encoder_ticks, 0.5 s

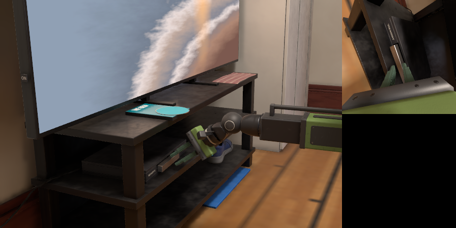R joints -94 106 1 -37 96, -8 829 354, -6 80 -60, 7 60 80, 24. Torso joints 7. Camera -1323 147 911, 85 45 -25, 47 -88 -2
980,106,2056,1630,3135,24,7

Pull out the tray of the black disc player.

976,132,2041,1595,3149,24,7
